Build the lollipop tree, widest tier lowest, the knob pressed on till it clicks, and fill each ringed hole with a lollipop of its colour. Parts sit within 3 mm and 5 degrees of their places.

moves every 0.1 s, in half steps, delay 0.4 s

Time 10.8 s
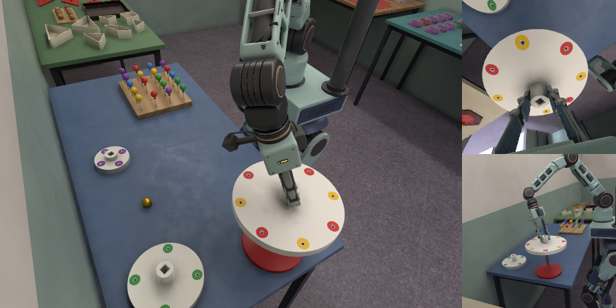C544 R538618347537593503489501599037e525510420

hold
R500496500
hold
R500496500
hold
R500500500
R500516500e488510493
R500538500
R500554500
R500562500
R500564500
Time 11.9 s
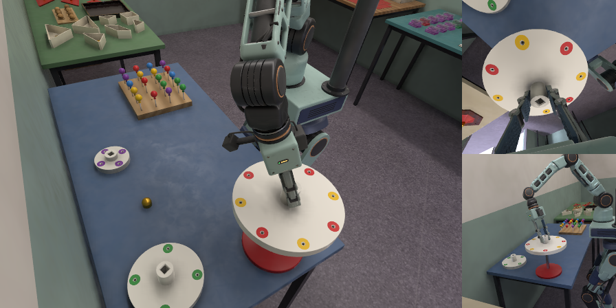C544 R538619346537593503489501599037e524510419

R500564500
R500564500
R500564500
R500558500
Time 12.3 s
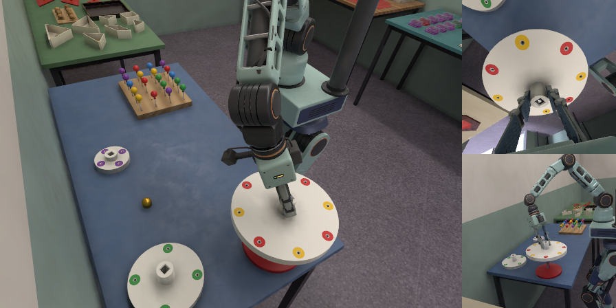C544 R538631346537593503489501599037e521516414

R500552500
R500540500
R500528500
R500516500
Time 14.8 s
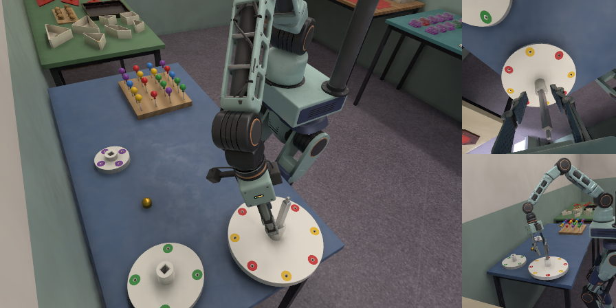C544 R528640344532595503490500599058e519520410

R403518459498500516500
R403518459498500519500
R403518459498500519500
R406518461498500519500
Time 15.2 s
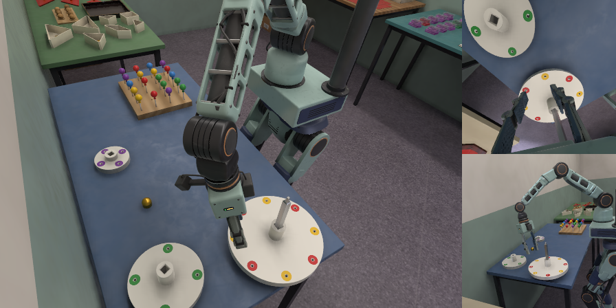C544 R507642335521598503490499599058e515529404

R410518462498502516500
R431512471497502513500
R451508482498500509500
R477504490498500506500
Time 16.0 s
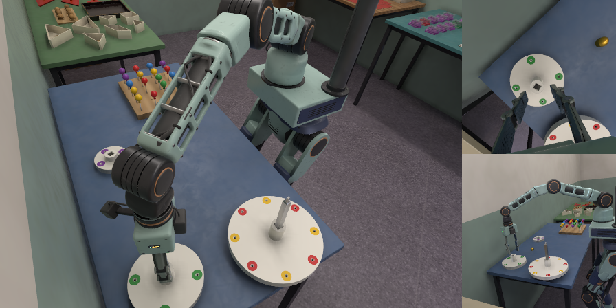C544 R472649321501600501490499600058e510551394

R498516499
R500532500500498500500
R500540500
R500542500
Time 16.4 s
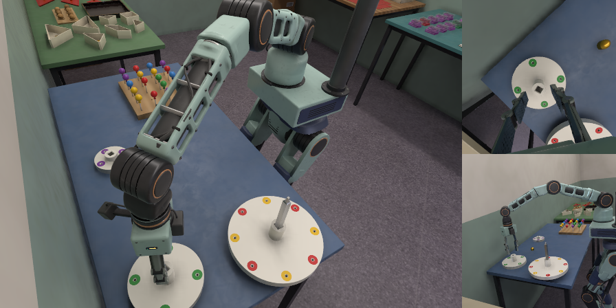C544 R472649320500600501491499600058e510551394

R500536500
R500530500
R500516500
hold
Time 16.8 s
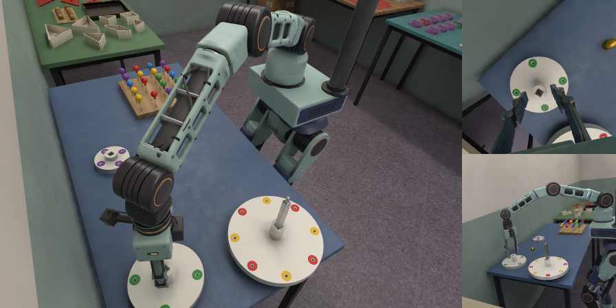C544 R472656320500600501490499599058e509555393

hold
R500500500500500500470
hold
hold
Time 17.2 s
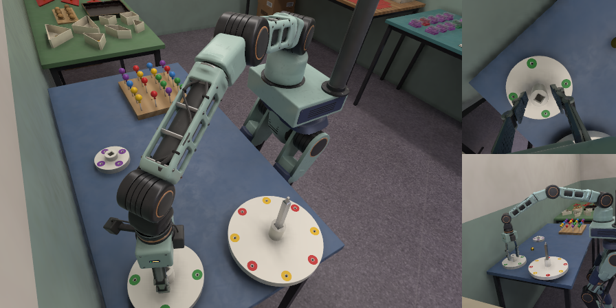C544 R472661320500600501490499599058e509557392

hold
hold
hold
R500496500
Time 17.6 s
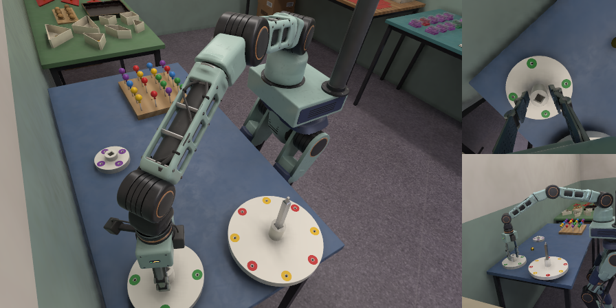C544 R472661320500600501490499599038e509557392

R500476500500502500500
R502448501500504500500
R512418504500506500500
R524402509500510500500
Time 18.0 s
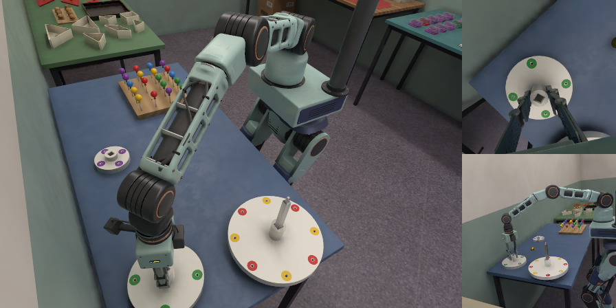C544 R472661320500600501490499599037e509557392

R539400515500512500500e522418527
R552406521500512500500
R563412524500510500500
R573418527501510498500
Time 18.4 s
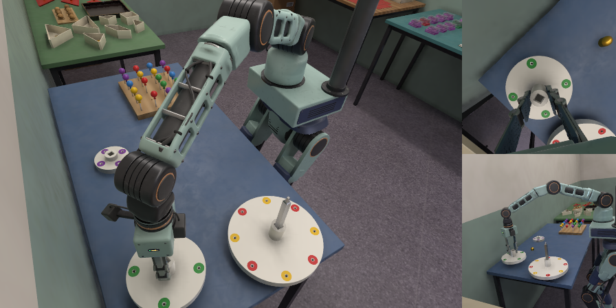C544 R474645321500600500495500600037e512546395

R576426530501510498500
R576428530501510498500
R578428531503510500500
R580432530503510500500
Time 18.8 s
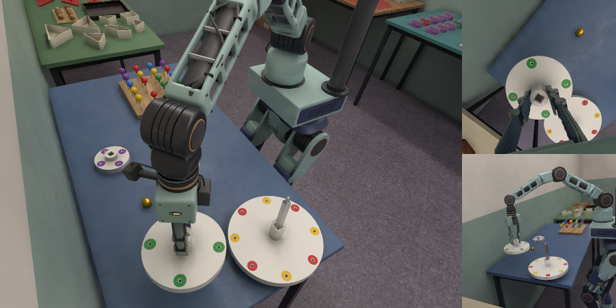C544 R487626326499600500504500600037e520527403

R585436531501510498500
R588446534501510498500
R594458536501512498500
R597472538500512500500
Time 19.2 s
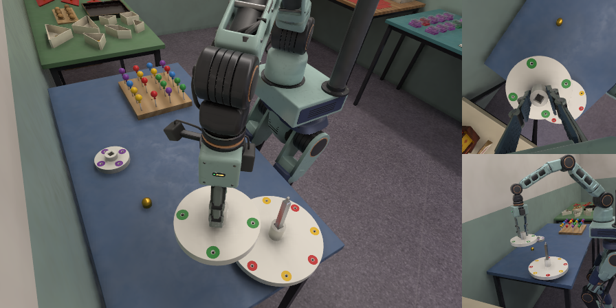C544 R504611333499600500511500599037e531513413

R594496536500512500500
R588516534501512498500
R561530523501510498500
R531532512501506498500
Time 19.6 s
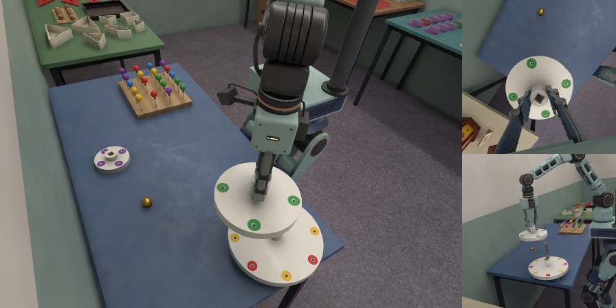C544 R524602341499600500520500598037e541503423

R512520504
hold
hold
hold
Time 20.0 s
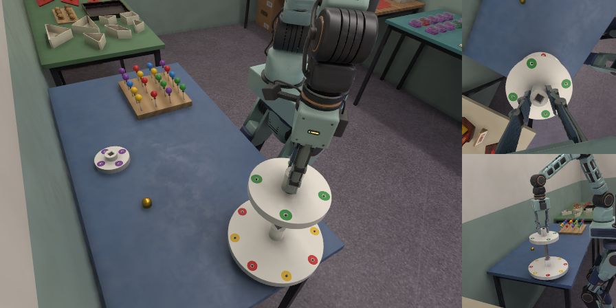C544 R538607346499600500527500596037e546501426

R498514499
R500528500
R500530500
R500524500
R500526500
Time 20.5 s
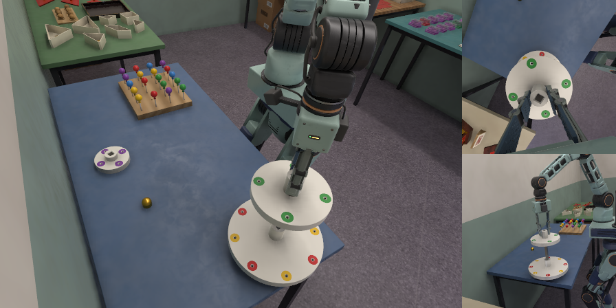C544 R539608346500600500527500596037e546501425

R500534500
R500548500
R500562500
R500568500
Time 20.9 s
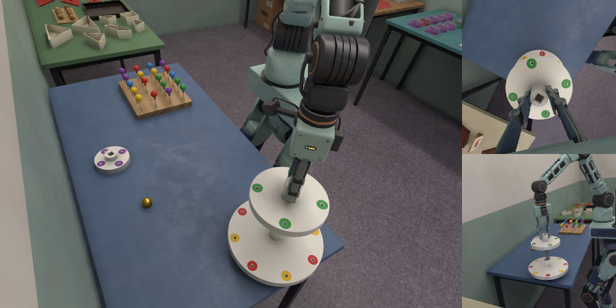C544 R539615346500600501527500596037e545503423

R500564500
R500548500
R500534500
R500522500
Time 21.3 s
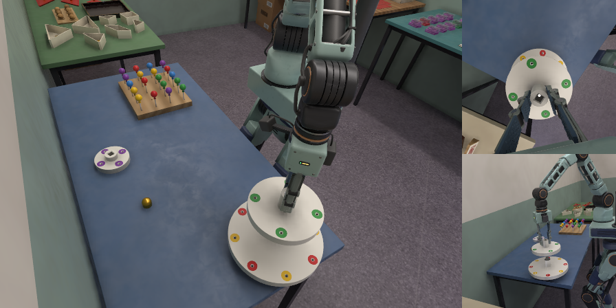C544 R539627346500600501527499596037e544507417

R500518500
R500510500
hold
hold
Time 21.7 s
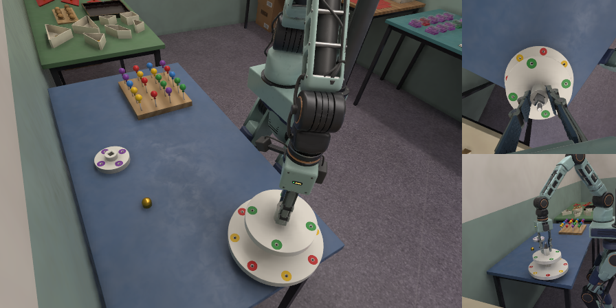C544 R539637346500600501527500596037e544510412

R500502500500500500521
hold
hold
hold
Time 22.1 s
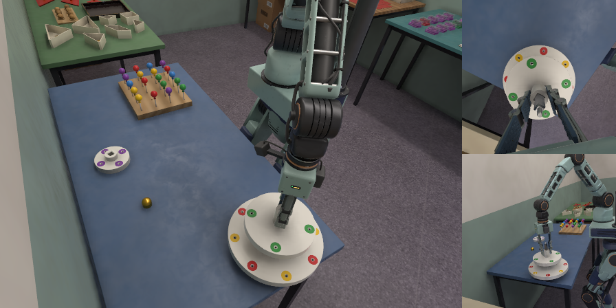C544 R539639346500600501527500596037e544511412

hold
hold
R500486500
R500464500
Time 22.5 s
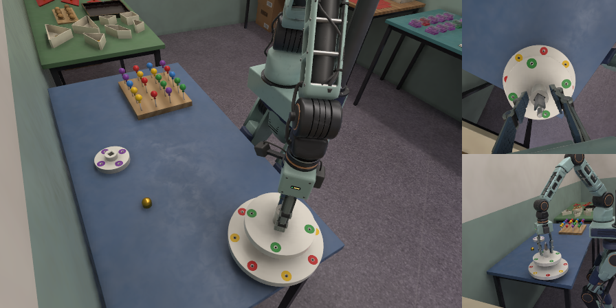C544 R539639346500600501527500596058e544511412

R495444503
R483436512500496500500
R460448522500494500500
R432472538500494500500
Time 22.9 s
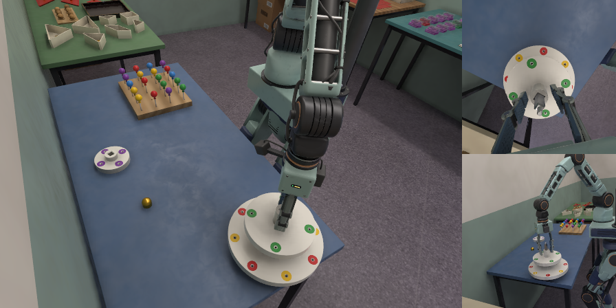C544 R539636346500600500527500596058e544509414

R414498547500494500500
R410514549
R412520550502496501500
R411522552502494501500
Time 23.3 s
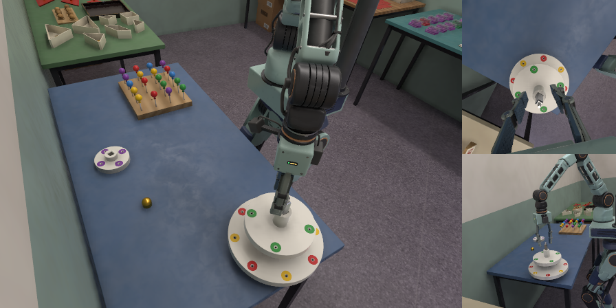C544 R530625351500600500524500597058e541504422

R409522551500494500500
R410522549500496500500
R410520549500496500500
R412520550502494501500
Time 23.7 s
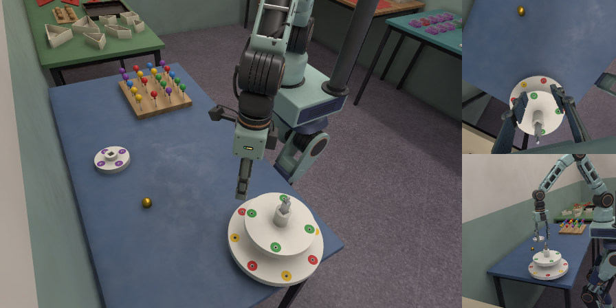C544 R510629362500600500520500598058e534503426

R412522550502494501500
R410522549500494500500e450512514
R410520549499496502500e449514516
R411522552500496503500
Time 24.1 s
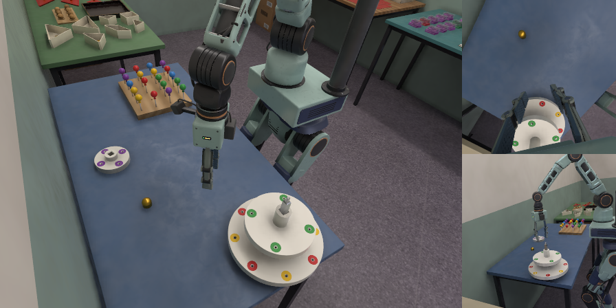C544 R490633374500600500516500599058e525504429

R413520549502494501500
R410520549500494500500
R410522549500496500500
R412522550499496502500
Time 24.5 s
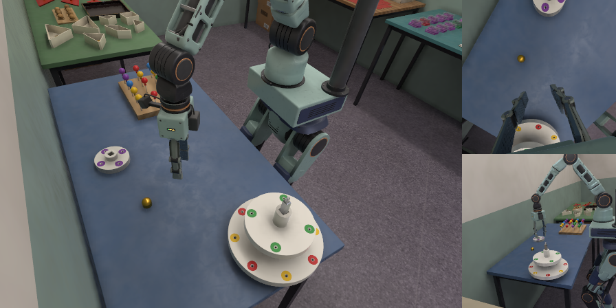C544 R470638385500600500512500599058e514508431

R412520550500494503500
R412520550
R410522549500496500500
R409522551500494500500
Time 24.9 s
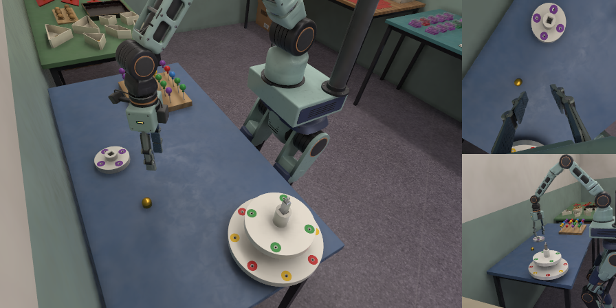C544 R451643396501600500508500600058e502514435

R412520550499494502500
R416520548500496503500
R428516540500496503500
R448512527
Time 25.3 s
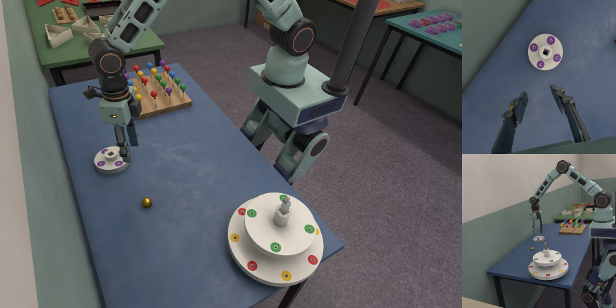C544 R431648407501600500504500600058e490522439

R469508516
hold
R499500502
hold
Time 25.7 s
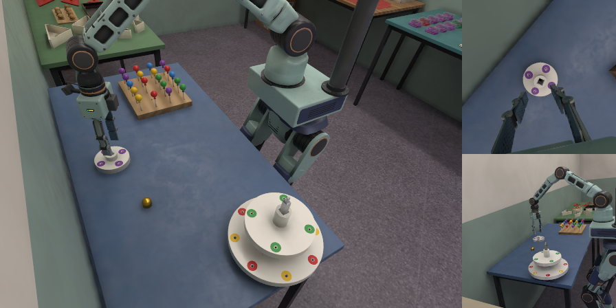C544 R415651415501600500501500600058e482531443

hold
R501516498500498500500
R501534498
R500544500
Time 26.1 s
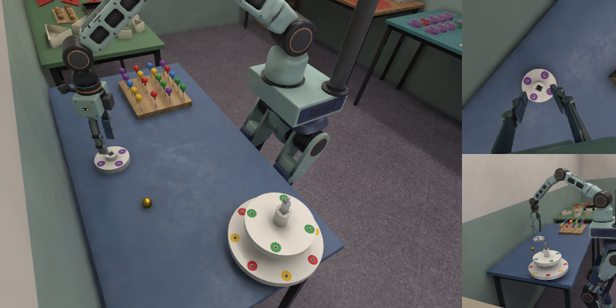C544 R414652416500600500501500600058e481532443

R500542500
R500536500
R500530500
R500518500
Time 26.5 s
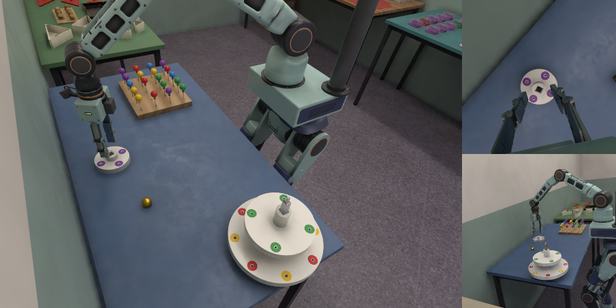C544 R414658416500600500500500600058e479535442

hold
hold
R500500500500500500470
hold
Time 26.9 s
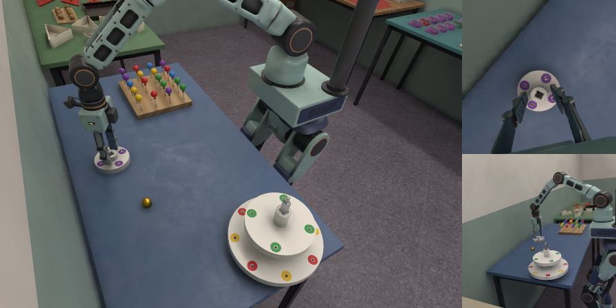C544 R414664416500600500500500600058e477539442

hold
hold
hold
hold
R500496500
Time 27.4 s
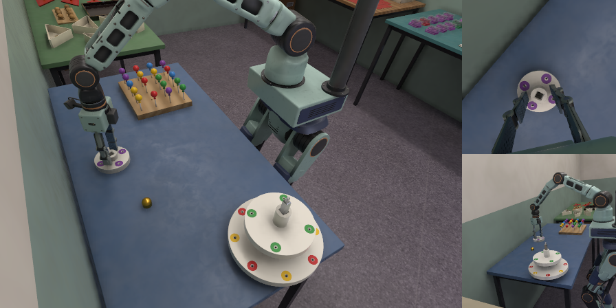C544 R414664416500600500500500600045e477539442

R501476498
R509454495500502500500
R532440482500504500500
R556438468501506498500
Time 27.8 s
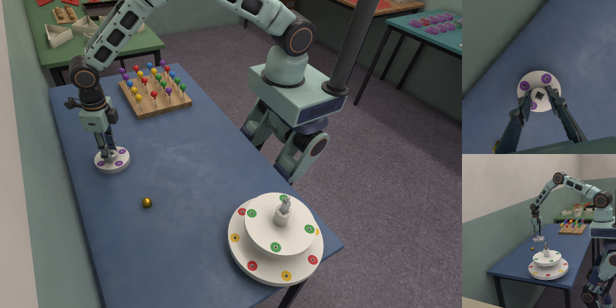C544 R414664416500600500500500600037e477539442

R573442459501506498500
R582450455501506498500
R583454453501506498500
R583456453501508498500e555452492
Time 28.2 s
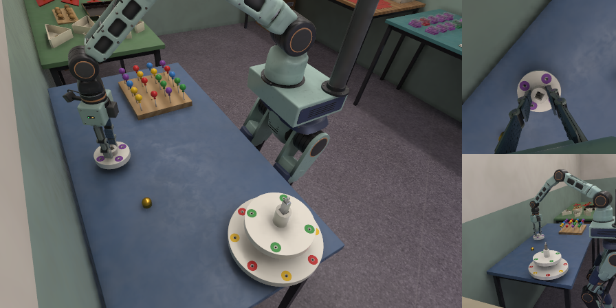C544 R418654414500600500502500600037e484529441

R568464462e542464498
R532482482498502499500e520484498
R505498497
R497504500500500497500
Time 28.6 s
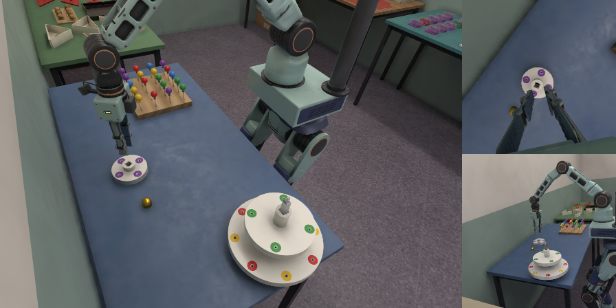C544 R436643404499600501507499600028e497516437

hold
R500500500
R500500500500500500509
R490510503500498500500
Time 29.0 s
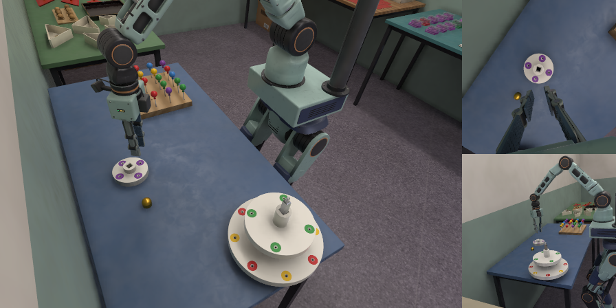C544 R443640400500600500509500600028e500514437

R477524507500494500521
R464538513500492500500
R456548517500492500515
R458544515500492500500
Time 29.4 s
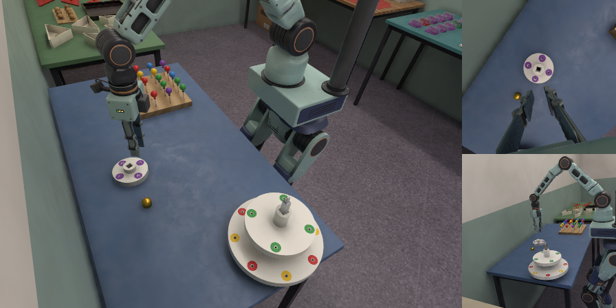C544 R442640400500600500509500600035e499515437

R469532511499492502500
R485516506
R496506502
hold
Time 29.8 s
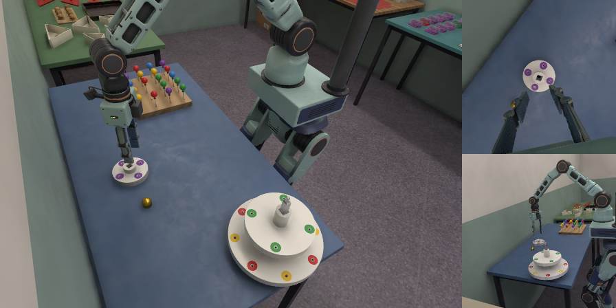C544 R434649403501600501503499600058e491523437

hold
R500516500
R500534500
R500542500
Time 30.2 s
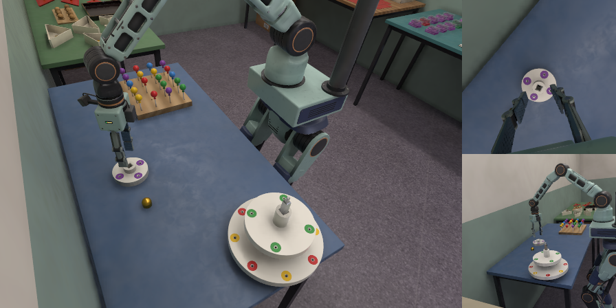C544 R431652404500600500500500600058e489524437

R500540500
R500536500
R500530500
R500518500
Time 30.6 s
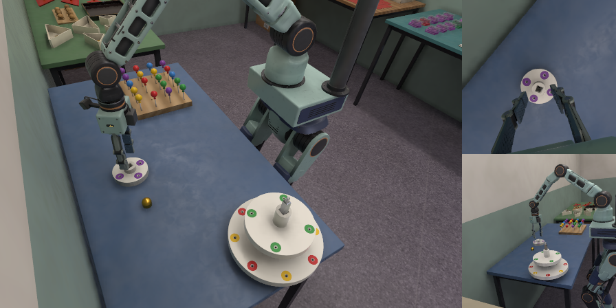C544 R431657404500600500500500600058e487528436

hold
hold
R500500500500500500470
hold
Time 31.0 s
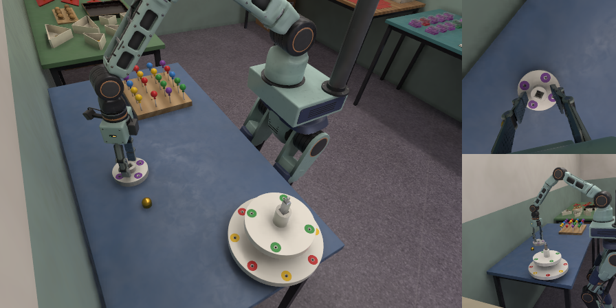C544 R431664404500600500500500600058e485531434

hold
hold
hold
hold
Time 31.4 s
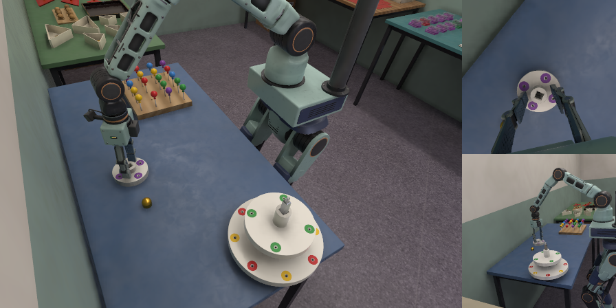C544 R431665404500600500500500600053e485531434

R501496498
R501476498
R508452496500502500500
R534436483501506498500
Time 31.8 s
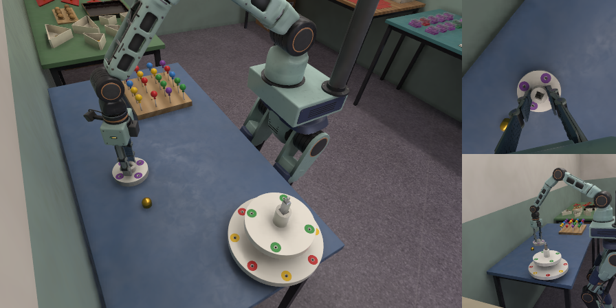C544 R431665404500600500500500600037e485531434

R559432467501508498500
R575436460502508501500
R582444458500508500500
R584446455501508498500
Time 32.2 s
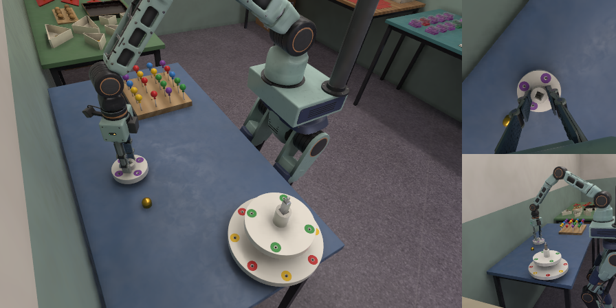C544 R433658403500600500502500600037e490525435

R582448455501508498500
R582448455500508497500
R583448456500508497500
R583446456500508500500
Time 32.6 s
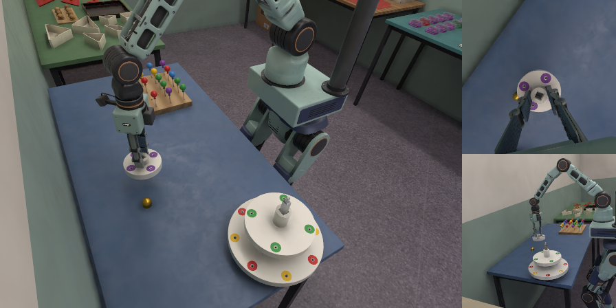C544 R450644394499600500508500600037e504513432

R583448456500508500500
R583448456500508497500
R582448455500508497500
R586450453501508498500
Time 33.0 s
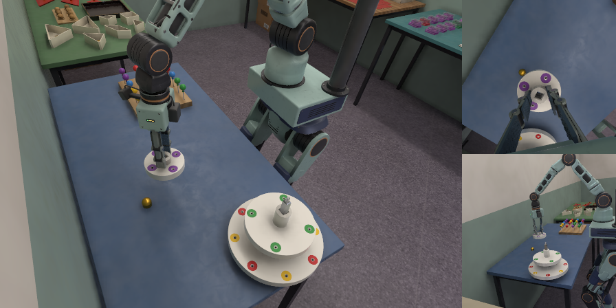C544 R468632384499600501514499599037e518505432

R586454453500508500500
R587458451500508500500
R588462453500508500500
R591468449498510499500
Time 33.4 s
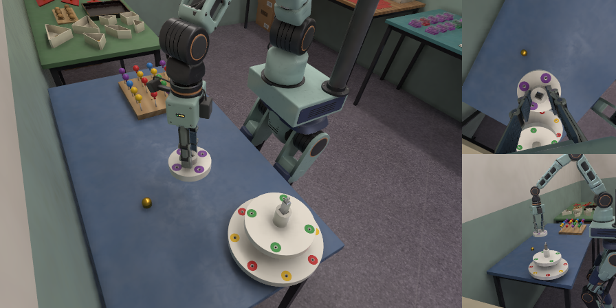C544 R486621375500600501521500598037e529500434

R594474449500510497500
R594482449501508498500
R594488449500508500500
R592494451498508499500
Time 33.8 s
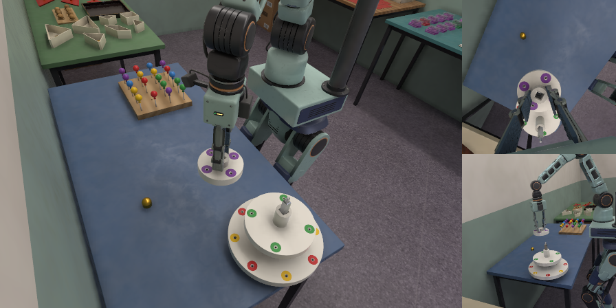C544 R506612364499600501527500596037e537498434

R584502455498508499500
R563514466498506499500
R537522479500504500500
R516516492
